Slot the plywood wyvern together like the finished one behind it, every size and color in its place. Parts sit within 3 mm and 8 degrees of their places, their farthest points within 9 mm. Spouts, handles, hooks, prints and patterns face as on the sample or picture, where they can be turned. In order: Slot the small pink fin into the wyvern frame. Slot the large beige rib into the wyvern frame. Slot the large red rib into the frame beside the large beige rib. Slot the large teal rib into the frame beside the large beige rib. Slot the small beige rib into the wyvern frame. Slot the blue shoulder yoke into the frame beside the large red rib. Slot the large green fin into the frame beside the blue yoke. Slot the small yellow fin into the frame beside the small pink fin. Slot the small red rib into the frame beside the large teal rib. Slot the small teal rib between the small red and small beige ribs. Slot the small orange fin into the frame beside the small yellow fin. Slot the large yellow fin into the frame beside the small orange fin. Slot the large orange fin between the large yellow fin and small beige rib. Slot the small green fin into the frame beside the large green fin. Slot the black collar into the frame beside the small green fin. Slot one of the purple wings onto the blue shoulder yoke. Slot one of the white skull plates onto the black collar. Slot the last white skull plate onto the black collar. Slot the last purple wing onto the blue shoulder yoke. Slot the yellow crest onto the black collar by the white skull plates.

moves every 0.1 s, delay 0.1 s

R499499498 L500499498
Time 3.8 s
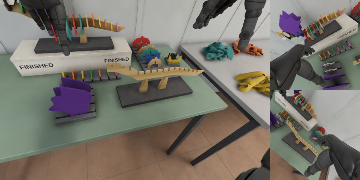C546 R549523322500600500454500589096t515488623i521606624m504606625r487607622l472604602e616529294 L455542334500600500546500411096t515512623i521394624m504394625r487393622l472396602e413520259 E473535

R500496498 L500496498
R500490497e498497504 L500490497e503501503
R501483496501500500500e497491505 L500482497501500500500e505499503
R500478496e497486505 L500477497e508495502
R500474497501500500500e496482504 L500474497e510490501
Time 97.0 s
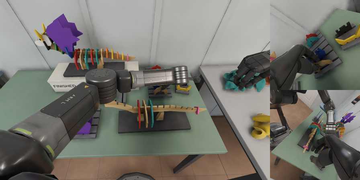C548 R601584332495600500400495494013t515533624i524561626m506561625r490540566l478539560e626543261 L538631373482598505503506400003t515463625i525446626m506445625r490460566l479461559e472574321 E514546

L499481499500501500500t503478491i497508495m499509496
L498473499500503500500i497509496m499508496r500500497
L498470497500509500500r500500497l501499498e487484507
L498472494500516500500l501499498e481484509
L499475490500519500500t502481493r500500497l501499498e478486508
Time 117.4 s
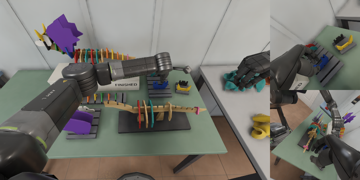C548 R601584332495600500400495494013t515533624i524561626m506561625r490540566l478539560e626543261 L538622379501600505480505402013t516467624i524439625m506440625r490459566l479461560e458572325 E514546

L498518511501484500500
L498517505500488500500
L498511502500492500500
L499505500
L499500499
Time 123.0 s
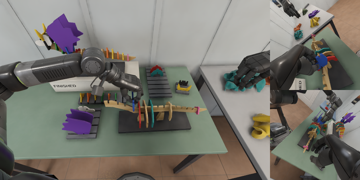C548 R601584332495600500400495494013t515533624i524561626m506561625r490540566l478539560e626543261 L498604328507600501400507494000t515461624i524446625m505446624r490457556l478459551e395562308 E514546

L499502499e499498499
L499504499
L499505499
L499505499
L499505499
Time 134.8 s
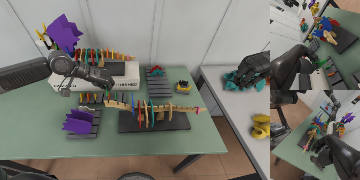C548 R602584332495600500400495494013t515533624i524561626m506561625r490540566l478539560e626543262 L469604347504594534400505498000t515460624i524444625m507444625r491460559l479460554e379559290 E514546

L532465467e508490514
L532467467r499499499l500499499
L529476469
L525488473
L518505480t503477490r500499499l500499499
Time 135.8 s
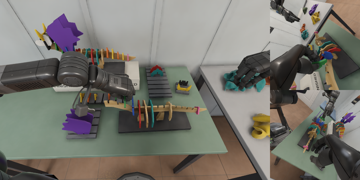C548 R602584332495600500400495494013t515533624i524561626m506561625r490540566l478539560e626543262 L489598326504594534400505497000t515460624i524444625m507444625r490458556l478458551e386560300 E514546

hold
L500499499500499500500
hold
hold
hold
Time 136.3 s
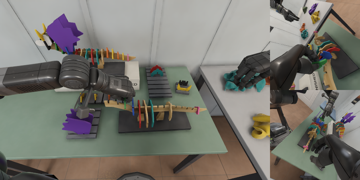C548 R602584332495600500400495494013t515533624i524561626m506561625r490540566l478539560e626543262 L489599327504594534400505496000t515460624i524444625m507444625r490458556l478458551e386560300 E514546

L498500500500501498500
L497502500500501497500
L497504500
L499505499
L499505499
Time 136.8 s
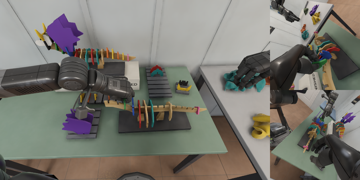C548 R602584332495600500400495494013t515533624i524561626m506561625r490540566l478539560e626543262 L489600327506594534400508497000t515460624i524444625m507444625r490458556l478458551e385560298 E514546

L500505499
L500504499
L500504499
L499505499
L499506499
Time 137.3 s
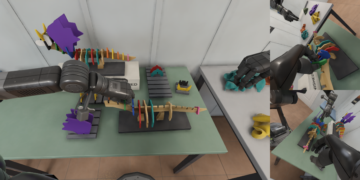C548 R602584332495600500400495494013t515533624i524561626m506561625r490540566l478539560e626543262 L489602327507594534400508497000t515460625i524445625m507444625r490458556l478458551e385561298 E514546

L500507499
L500507499
L500508500
L500507500
L500506500
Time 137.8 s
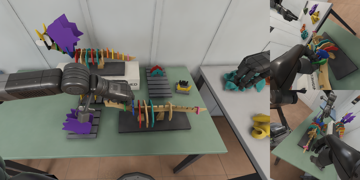C548 R602584332495600500400495494013t515533624i524561626m506561625r490540566l478539560e626543262 L489604327507594534400508497000t515460625i524445625m507445625r490458556l478458551e385562298 E514546

hold
hold
L500502500t502487496i499505498m499506498
L500499500t501500500i500501500m500501500
L500499500t500501500i500499500m500499500
L500499500t500501500i500498500m500498500
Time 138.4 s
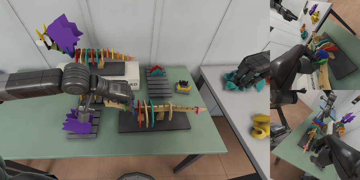C548 R602584332495600500400495494013t515533624i524561626m506561625r490540566l478539560e626543262 L489604327506594534400508497003t515462625i524444625m507444626r490458556l478458551e385562298 E514546

L499498500t500502500i500498500m500498500
L499497500t500503500i500497500m500497500
L499493501496500500500t500506499i500496500m500496499r500500503l501502502
L500489501491500500500i500498500m500497500r500501504l500501503
L500485501488500500500t500503499i500499500m499499500r500502507l501502506
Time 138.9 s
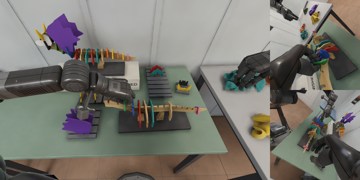C548 R602584332495600500400495494013t515533624i524561626m506561625r490540566l478539560e626543262 L489602327506596528400508496012t515467624i524440625m507440625r490458558l479459553e385561299 E514546

L500483502488500500500t501500500l500500504
L502483502488500500500t500499500r500500504l500501502
L505486501488500500500r500500502l500500502e508493510
L507491501488500500500i499499500r500500502
L508497501489500500500r500500502
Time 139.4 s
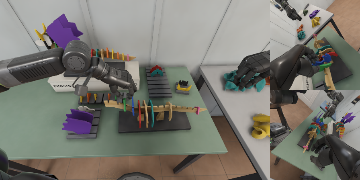C548 R602584332495600500400495494013t515533624i524561626m506561625r490540566l478539560e626543262 L490595328507600506400507495013t515467624i524440625m506440625r490460564l478460558e389558304 E514546

L506501501r500500502l500500501
L502504500498500500500
L498507499
L497508499l501501501
L498509499
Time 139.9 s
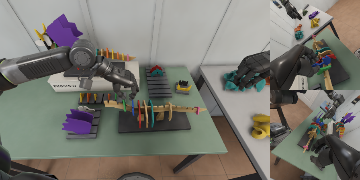C548 R601584332495600500400495494013t515533624i524561626m506561625r490540566l478539560e626543262 L492597328507600500400507494012t515466624i523439625m506440625r490460566l478460559e391559305 E514546

L499512499t500501501
L499511499
Lt500505502
hold
Lt499506502
Lt499507502
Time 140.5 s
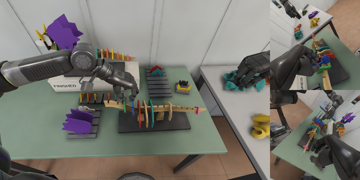C548 R602584332495600500400495494013t515533624i524561626m506561625r490540566l478539560e626543262 L492599328506600500400507494009t515463624i523439625m506440625r490460566l479461559e391560305 E514546

L498504499t499508502
L498507500t499509502
L499509500
L499509501t499509502
L499509500t499510502
hold
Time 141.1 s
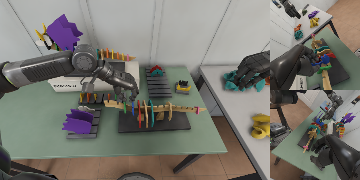C548 R602584332495600500400495494013t515533624i524561626m506561625r490540566l478539560e626543262 L492601328507600501400507494011t516465624i523439625m506440625r490460566l479461559e391561305 E514546

Lt498510502
L498508500t498511502
hold
L497506500t498511502
L497499500t498511502
L496491501t498512502
L492483504502500500500t499507501
L486480508504500500500t500495499
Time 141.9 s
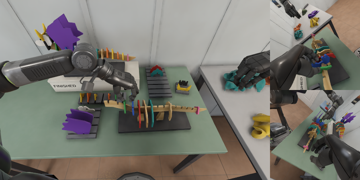C548 R602584332495600500400495494013t515533624i524561626m506561625r490540566l478539560e626543261 L491598328506600500400506494021t514475626i523439625m506440625r490460566l479461559e391559304 E514546

L476492515505500500500t501492499
L466506522506500500500t501492499
L460517526507501500500
L459522528507501500500
L459525528507500500500
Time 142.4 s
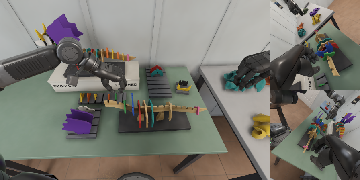C548 R602584332495600500400495494013t515533624i524561626m506561625r490540566l478539560e626543262 L476600339506599511400507496014t515468625i523439625m506440625r490460566l479461559e382560295 E514546

L460525528507500501500e488501483
L460524528508501501500e490500485
L460524527508501501500e492500488
L460526527508500501500
L462528527508500500500
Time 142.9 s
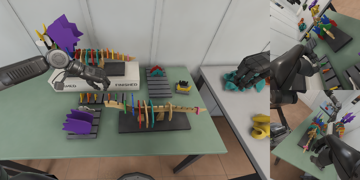C548 R602584332495600500400495494013t515533624i524561626m506561625r490540566l478539560e626543262 L454613355505597523400506497013t515467625i523439625m506440625r490460566l479461559e377561287 E514546

L467531522507501500500
L474533517506501501500
L486528509505500501500
L494521503504500500500
L499511499
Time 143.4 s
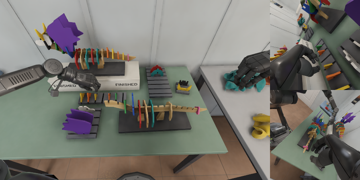C548 R602583332495600500400495494013t515533624i524561626m506561625r490540566l478539560e627543261 L441629364505594533400506498013t515467625i523439625m506440625r490460566l479461559e378565286 E514546

L500503499
hold
hold
hold
L501503498500500501500
L501508498
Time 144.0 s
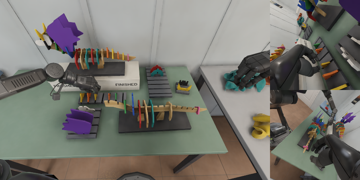C548 R602583332495600500400495494013t515533624i524561626m506561625r490540566l478539560e626543261 L441631365505594535400506499013t515467625i523439625m506440625r490460566l479461559e378565287 E514546

L501515498
L500518499
L500516498
L500510499t500496499i500502500m500503500
L500506499t500494499i500504500m500505500
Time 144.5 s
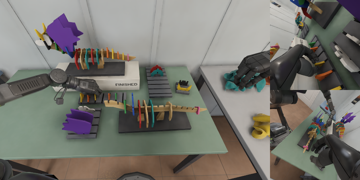C548 R602583332495600500400495494013t515533624i524561626m506561625r490540566l478539560e626543261 L441640364504594534400505499012t515467625i523439625m506440625r490460566l479461559e379568287 E514546

L500503499t500495500
L500500499t500496500i500504500m500505500
L500497499t500502500i500505500m500501500
L501493499
L501489499
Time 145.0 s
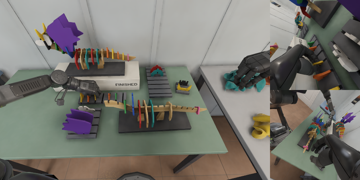C548 R602583332495600500400495494013t515533624i524561626m506561625r490540566l478539560e626543261 L441640364504594534400505499005t515465624i524445626m506445626r490460566l479461559e379568288 E514546

L503480499t501489497i500502499m500505498r500500499l500500499
L507473499t502480493i499505497m499508496r500500497l500500498
L520470499t502476491i498509495m499511494l501500497
L535473500t502479492i497511495r500500497e508494514
L547479500r500500497l501499497
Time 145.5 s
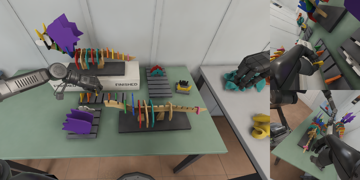C548 R602583332495600500400495494013t515533624i524561626m506561625r490540566l478539560e627543262 L449628365504594534400505499001t515461624i524446625m506446625r490460563l479461557e380565290 E514546

L553484500r500500497
L555488498500499500500r500500497l500500498
L555489497r500500497l500500498
L555489496
L555489495r500499497l500499498e529500528
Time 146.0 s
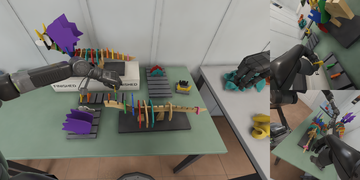C548 R602584332495600500400495494013t515533624i524561626m506561625r490540566l478539560e626543261 L478621364504594534400505498001t515461624i523445625m506446625r491460559l479460553e391567303 E514546

L554489493
L554489491
L554489488t501481492r499499499l500499499
L553489486
L553489484
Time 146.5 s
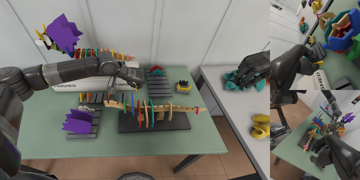C548 R601583332495600500400495494013t515533624i524561626m506561625r490540566l478539560e626543261 L506616360504594534400505498001t515461624i523445625m506446625r490458557l479459552e408568316 E514546

L551489483500499499500r500499499l500499499e540498518
L551488481
L550489479
L550489476500500500500
L549489475
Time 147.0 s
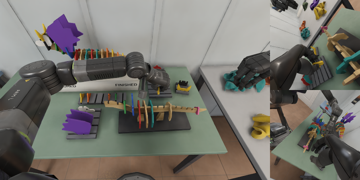C548 R601584332495600500400495494013t515533624i524561626m506561625r490540566l478539560e626543261 L533611350504594534400505497001t515461624i523445625m506446625r490458556l478458551e430568324 E514546

L548489473
L546490473e547496504
L546491471e548494502
L544494472
L537503475
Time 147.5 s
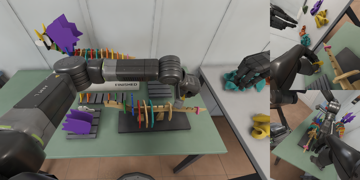C548 R601584332495600500400495494013t515533624i524561626m506561625r490540566l478539560e626543261 L559607336503594534400505497001t515461624i523445625m506446625r490458556l478458551e455566326 E514546

L528511481
L516517488500499500500
L505516495
L500510499
hold
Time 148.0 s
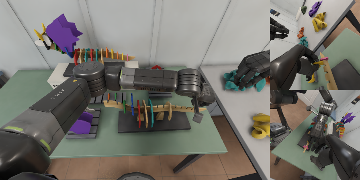C548 R601583332495600500400495494013t515533624i524561626m506561625r490540566l478539560e626542261 L567614331503594534400505496001t515461624i523445625m506446625r490458556l478458551e463570324 E514546

hold
L499499499
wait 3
L497499500
hold
Lt500481493r500499500
hold
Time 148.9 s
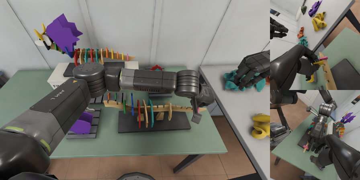C548 R601584332495600500400495494013t515533624i524561626m506561625r490540566l478539560e626543261 L567614331503594534400505496001t515461624i523445625m506446625r490458556l478458551e463571324 E514546

L499498499
hold
L499499499500501499500
L498502499500501498500
L498504500501501498500
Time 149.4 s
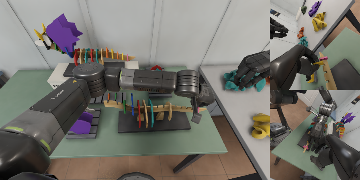C548 R601584332495600500400495494013t515533624i524561626m506561625r490540566l478539560e626543261 L567614331504594534400506497001t514462624i523446625m506446625r490457556l478458551e462571324 E514546

L498504500t501480492i499509496
L499504499
L499505499
L499505499
L499504499
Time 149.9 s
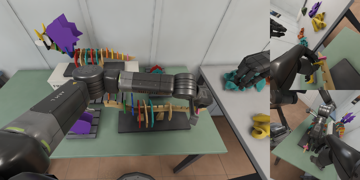C548 R601584332495600500400495494013t515533624i524561626m506561625r490540566l478539560e626542261 L567617331506594535400507498001t514462624i523446624m506446625r490457556l478458551e462573324 E514546

L498505499
L499507499
L499507500
L499507500
L499506500
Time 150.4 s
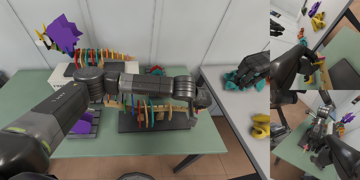C548 R601584332495600500400495494013t515533624i524561626m506561625r490540566l478539560e626543262 L567619331506594535400507498000t513462624i523447624m506446625r490457556l478458551e462574324 E514546

hold
Lt503479492i498508497
L498505500
hold
L498504500t504479491m500511495
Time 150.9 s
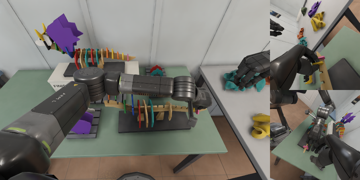C548 R601584332495600500400495494013t515533624i524561626m506561625r490540566l478539560e626543262 L567619332506593535400507498000t513461624i523447624m506446625r490457556l478458551e462575324 E514546

L498500500t505478491i498509497
L499496500
L499492499499498501500i498509496m498512494
L500489499499495501500
L501487498500494501500
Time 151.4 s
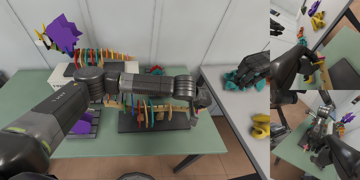C548 R601584332495600500400494494013t515533624i524561626m506561625r490540566l478539560e626542261 L567618331503594534400506494001t515462624i523446625m506446625r490457556l478458551e463573323 E514546

L500487498500495501500
L499491499500497500500
hold
hold
L499499500
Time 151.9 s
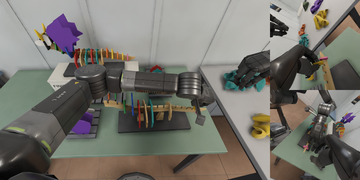C548 R601583332495600500400495494013t515533624i524561626m506561625r490540566l478539560e626542261 L567614331501594534401505489001t515462624i523446625m506446625r490457556l478458551e464572324 E514546

L499499499
L499500499501502501500
L498502499501505501500
L498504500501506501500e499496501
L498505500
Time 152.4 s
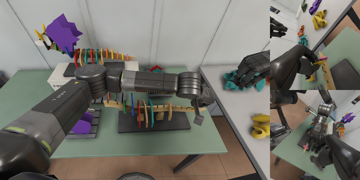C548 R601584332495600500400495494013t515533624i524561626m506561625r490540566l478539560e626543261 L567616331502594535400504495001t515462624i523446625m506446625r490457556l478458551e464571324 E514546

L498504500
L499504499
L499504499
L499506499
L499507500
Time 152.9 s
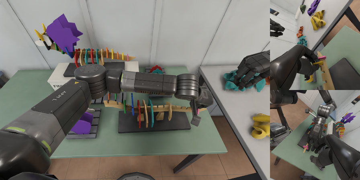C548 R601584332495600500400495494013t515533624i524561626m506561625r490540566l478539560e626543262 L567618332502594535400504496000t514462624i523446625m506446625r490457556l478458551e464572324 E514546

L499507500
L499507499
L499507499
L499507499
hold
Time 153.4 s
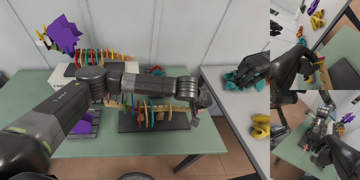C548 R601584332495600500400495494013t515533624i524561626m506561625r490540566l478539560e626543262 L567619332502594535400504496000t514462624i523446625m506446625r490457556l478458551e464573324 E514546

hold
L498501500t504476490
L498496500499500501500t504475489i499510496m499512493
L499494501497502501500
L501491502495503500500
L501490503494504500500
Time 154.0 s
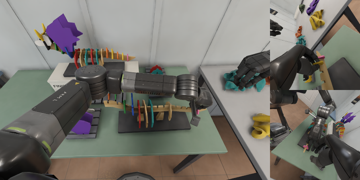C548 R601584332494600500400494494013t515533624i524561626m506561625r490540566l478539560e625543261 L567619332501595532400502497000t515462624i524446625m504447625r490457556l478458551e464572323 E514546

L501489502494504500500
L501492501496503500500
hold
hold
hold
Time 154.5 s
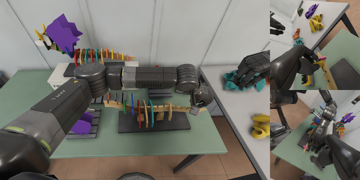C548 R601584332495600500400495494013t515533624i524561626m506561625r490540566l478539560e626543261 L568616333502597525400502502000t515461624i524446625m503447624r490457556l478458551e464570324 E514546

hold
hold
Lt501475489i497511495
L498500499
hold
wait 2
